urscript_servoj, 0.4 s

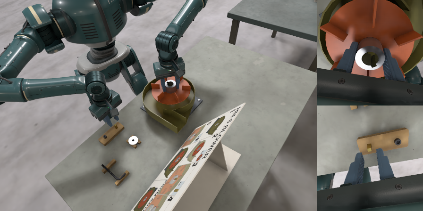R joints 92 46 -103 114 -93 79 -126, 403 -170 68, -1 0 -100, 25 -97 0, 25. L joints 104 28 -108 101 -81 76 -134, 446 90 116, 1 0 -100, -41 -91 0, 45. Torso joints 406. Base. Camera 951 -252 728, -57 31 -76, 58 81 -10
servoj([1.6028, 0.7974, -1.7898, 1.9980, -1.6245, 1.3873, -2.1968]) # right
rq_move(198) # right
servoj([1.8098, 0.4955, -1.8878, 1.7706, -1.4053, 1.3287, -2.3372]) # left
rq_move(152) # left
set_torso([0.406])
set_base([0.000, 0.000, 0.0000])

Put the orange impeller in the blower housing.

servoj([1.6037, 0.7982, -1.7896, 2.0002, -1.6246, 1.3876, -2.1955]) # right
servoj([1.8041, 0.4895, -1.8871, 1.7766, -1.4106, 1.3225, -2.3229]) # left
rq_move(175) # left
set_base([0.000, 0.000, 0.0002])
